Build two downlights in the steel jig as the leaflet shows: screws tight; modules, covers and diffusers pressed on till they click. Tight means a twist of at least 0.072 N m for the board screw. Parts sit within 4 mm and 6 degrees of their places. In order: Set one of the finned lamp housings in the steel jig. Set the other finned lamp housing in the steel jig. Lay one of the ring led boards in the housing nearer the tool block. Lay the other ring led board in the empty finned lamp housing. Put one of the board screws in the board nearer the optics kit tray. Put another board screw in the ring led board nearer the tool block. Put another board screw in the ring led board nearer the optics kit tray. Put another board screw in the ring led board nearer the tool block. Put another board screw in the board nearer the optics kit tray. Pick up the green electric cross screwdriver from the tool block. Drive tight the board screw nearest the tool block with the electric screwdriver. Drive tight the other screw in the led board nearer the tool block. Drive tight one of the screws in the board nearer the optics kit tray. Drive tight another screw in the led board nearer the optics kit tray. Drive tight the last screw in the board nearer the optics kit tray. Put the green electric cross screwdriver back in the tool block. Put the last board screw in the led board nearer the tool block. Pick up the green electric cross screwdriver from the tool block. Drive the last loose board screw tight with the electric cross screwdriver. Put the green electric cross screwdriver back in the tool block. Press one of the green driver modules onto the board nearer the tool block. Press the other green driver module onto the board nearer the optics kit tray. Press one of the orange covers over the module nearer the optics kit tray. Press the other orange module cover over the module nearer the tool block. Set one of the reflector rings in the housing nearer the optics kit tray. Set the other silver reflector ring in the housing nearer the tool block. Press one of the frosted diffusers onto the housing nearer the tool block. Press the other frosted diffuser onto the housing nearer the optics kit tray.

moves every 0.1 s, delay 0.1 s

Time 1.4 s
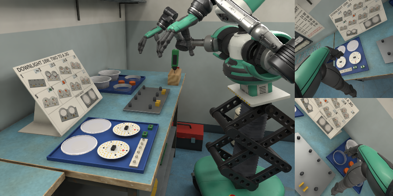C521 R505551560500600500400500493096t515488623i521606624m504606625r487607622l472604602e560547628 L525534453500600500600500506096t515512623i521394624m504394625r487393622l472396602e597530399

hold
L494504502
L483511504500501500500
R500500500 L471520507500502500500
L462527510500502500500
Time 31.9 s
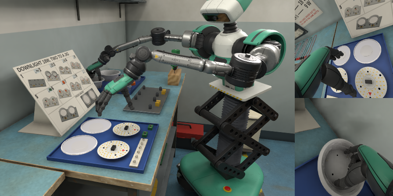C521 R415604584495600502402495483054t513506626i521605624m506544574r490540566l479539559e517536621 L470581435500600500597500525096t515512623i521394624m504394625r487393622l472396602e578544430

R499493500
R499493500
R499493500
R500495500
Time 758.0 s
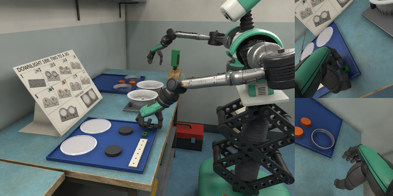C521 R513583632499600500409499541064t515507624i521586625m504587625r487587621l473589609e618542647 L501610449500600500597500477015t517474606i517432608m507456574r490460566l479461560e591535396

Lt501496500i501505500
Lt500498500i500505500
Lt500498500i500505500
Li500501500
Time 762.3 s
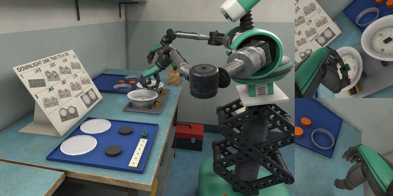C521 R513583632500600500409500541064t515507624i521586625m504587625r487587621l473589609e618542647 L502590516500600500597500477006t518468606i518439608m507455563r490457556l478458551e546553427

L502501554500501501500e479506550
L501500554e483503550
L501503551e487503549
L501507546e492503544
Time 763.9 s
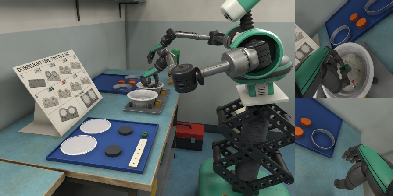C521 R513583632500600500409500541064t515507624i521586625m504587625r487587621l473589609e618542647 L502602555500600502596500473006t517468606i518439608m507455563r490457556l478458551e535560461

L501502500
hold
hold
hold
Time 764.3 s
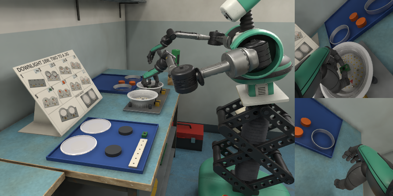C521 R513583632499600500409500541064t515507624i521586625m504587625r487587621l473589609e618542647 L503603555500600502596500473006t517468606i518439608m507455563r490457556l478458551e536561461

hold
hold
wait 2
L501502500t501492496i502512494m500500501r500500501
L501505500t502486492i504517490
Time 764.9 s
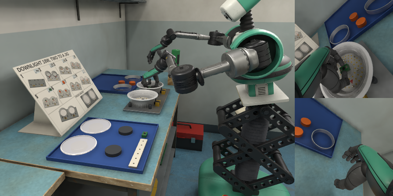C521 R513583632499600500409500541064t515507624i521586625m504587625r487587621l473589609e618542647 L503603555500600502596500473006t517468606i518439608m507455563r490457556l478458551e536561461

L501507500t502485492
L500507500t502484491i504519489
L500508500m500500499r500500499
L500509500
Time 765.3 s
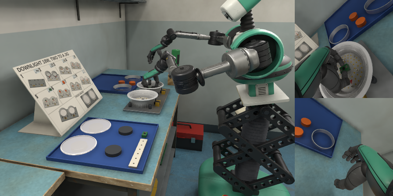C521 R513582632499600500409499541064t515507624i521586625m504587625r487587621l473589609e618542647 L503604555500600503596501473006t517468606i518439608m507455564r490457557l478458551e536562461

hold
L500510500
hold
hold
L500502500
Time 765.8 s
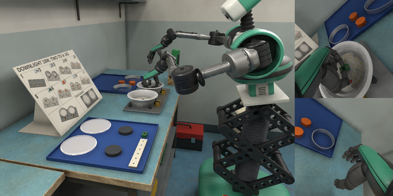C521 R513582632499600500409499541064t515507624i521586625m504587625r487587621l473589609e618542647 L503604555499600503596501473006t517468606i518439608m507455563r490457556l478458551e536562461

hold
L500502500
L501501499
hold
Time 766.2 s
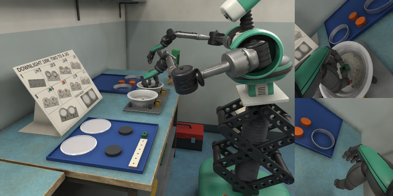C521 R513582632499600500409500541064t515507624i521586625m504587625r487587621l473589609e618542647 L503604555500600503596501473006t518468606i518439608m507455563r490457556l478458551e536562461

L501501498500499500500
L501501498
L501501498500499500500
hold
hold
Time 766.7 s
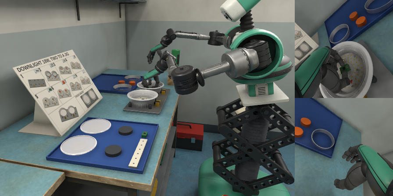C521 R513582632499600500409499541064t515507624i521586625m504587625r487587621l473589609e618542647 L503604554500600503597501474006t518468606i518439609m507455563r490457556l478458551e536562461

hold
Lt501491496i502510495
Lt499500500i500501500
Lt500501500i500499500
L500501499t500502500i500498500
L500500499t500503501i500498500
Lt500504500i500497500
Lt500506500i499493499m500501504r500500503l500500502
Lt500503499i499495499m500501506r500501504l500501503
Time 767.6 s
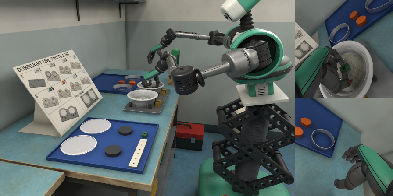C521 R513583632500600500409500541064t515507624i521586625m504587625r487587621l473589609e618542647 L503604554500600502597500474010t518471607i518437609m507455563r490457556l478458551e536562461

Lr500502507l501503504
Lm500500506l501502505
Lm499500506r500500504l500500503
Li500501500r500500502l500500503
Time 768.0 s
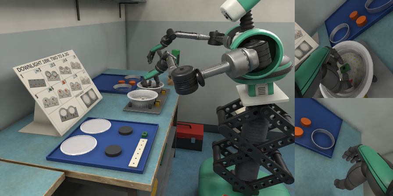C521 R513582632499600500409500541064t515507624i521586625m504587625r487587621l473589609e618542647 L503604554500600503597501474015t518474606i517432608m507456569r490459562l479461555e536562461

L500499500r500500502
Lm500500501l501501502
L500499500
Lr500501501l500500501
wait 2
L500486500i500499500
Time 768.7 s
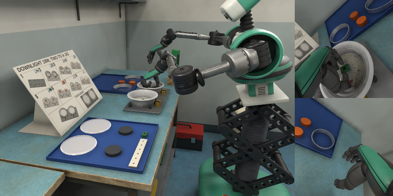C521 R513582632499600500409500541064t515507624i521586625m504587625r487587621l473589609e618542647 L503604554500600503597501474015t518474606i517433608m506457574r490460566l479461559e536562461

L500474497
L499473481
L498482462
L497489449e508492453
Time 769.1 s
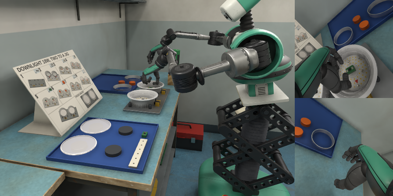C521 R513583632499600500409500541064t515507624i521586625m504587625r487587621l473589609e618542647 L503597553500600503597501474015t518474606i517432608m506456574r490460566l479461559e535559458

L496495444499499499500e513492449
L496498443e518492449
L497498443e523492449
L497499443499499500500e527491450
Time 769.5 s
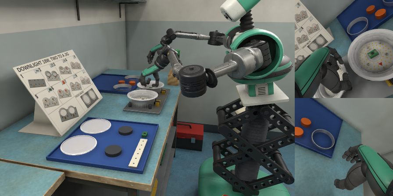C521 R513582632499600500409499541064t515507624i521586625m504587625r487587621l473589609e618542647 L501593529500600502597500475015t518474606i517432608m506456574r490460566l479461559e541556438

L496499442e530489453
L496499443e534486456
L496500443500499499500
L496499443
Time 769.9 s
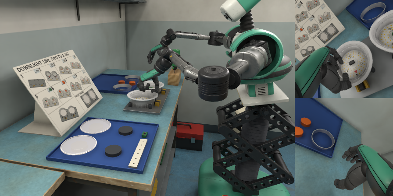C521 R513583632500600500409500541064t515507624i521586625m504587625r487587621l473589609e618542647 L500592508500600502597501476015t518474606i517432608m506456574r490460566l479461559e553552417

L497501442499499500500
L497502443499499500500
L496503443
L496504443
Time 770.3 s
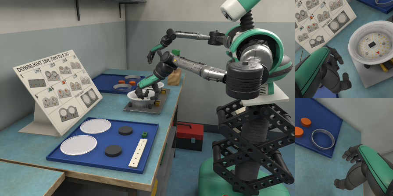C521 R513583632499600500409500541064t515507624i521586625m504587625r487587621l473589609e618542647 L498593481500600501597500477015t518474606i517432608m506456574r490460566l479461559e571544403

L496506443500499500500
L496507443
L496509444499499500500
L497509445e524491495
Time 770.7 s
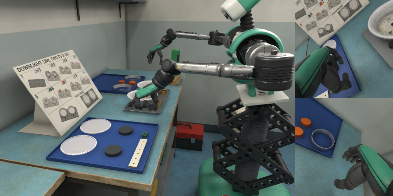C521 R513582632499600500409500541064t515507624i521586625m504587625r487587621l473589609e618542647 L497595460500600501598500478015t518474606i517432608m506456574r490460566l479461559e586536397

L497509449500499499500e518494497
L497510459500499500500
L498511471
L499507485
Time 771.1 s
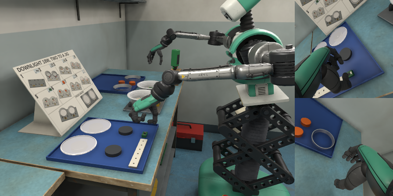C521 R513582632499600500409500541064t515507624i521586625m504587625r487587621l473589609e618542647 L495599436500600501598500479015t518474606i517432608m506456574r490460566l479461559e594533396

L500503495
hold
hold
hold
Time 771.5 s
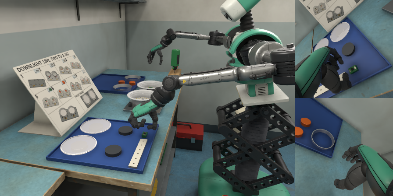C521 R513583632499600500409500541064t515507624i521586625m504587625r487587621l473589609e618542647 L495601432500600500598500480015t518474606i517432608m506456574r490460566l479461559e595532396

hold
L501506505
L501513508
L501517508
L500516505
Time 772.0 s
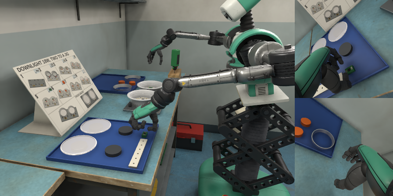C521 R513582632499600500409500541064t515507624i521586625m504587625r487587621l473589609e618542647 L495605434500600500598500480015t518474606i517432608m506456574r490460566l479461559e594533396

L501513502
L501509501
L500504500
L500501500
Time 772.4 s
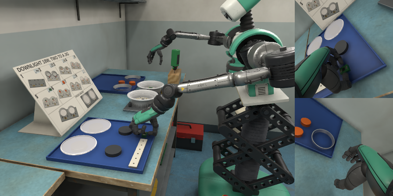C521 R513583632499600500409500541064t515507624i521586625m504587625r487587621l473589609e618542647 L495610435500600500598500480015t518474606i517432608m506456574r490460566l479461559e592534396

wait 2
Lt500498501i500503500
Lt500495501i500505500
Li500505500
Li501505500
Li501505500
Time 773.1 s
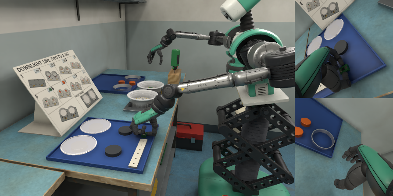C521 R513582632499600500409500541064t515507624i521586625m504587625r487587621l473589609e618542647 L495610435500600500598500480010t518471607i517435608m506457574r490460566l479461559e592534396

Li501505500
hold
Lt500500498i500502498
L500501500t500497497i500503497m500500498r500499498l500499498
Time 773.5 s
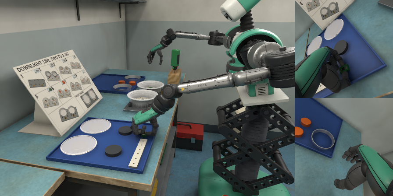C521 R513583632499600500409500541064t515507624i521586625m504587625r487587621l473589609e618542647 L495610435500600500598500480007t518470607i518440609m506457574r490460566l479461559e592534396

Lt501494497i501505497m500500497r500500497l501500497
L500501500t501495498m500500497l501499497
L500501500t500495499i501506498m500500497r500500497l501499498
Lt500495498i501507497m500500497r500500497l501500498
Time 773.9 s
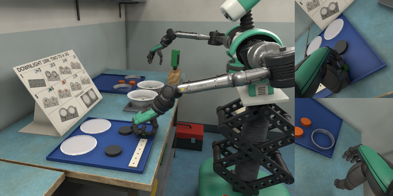C521 R513582632499600500409499541064t515507624i521586625m504587625r487587621l473589609e618542647 L495610435500600500598500480006t518469606i519439608m506456571r490460563l479461557e592534396

Lm500500497l500500498
Lm500500497r500500497l500500498
hold
Lm500500497r500499497l500499498
hold
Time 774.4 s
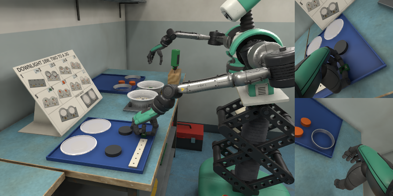C521 R513582632499600500409499541064t515507624i521586625m504587625r487587621l473589609e618542647 L495610435500600500598500480005t518468606i518440608m506456567r491460560l479460554e592534396

Lm500500497l500499498
L500500500m500499498r499499498
hold
L500499500
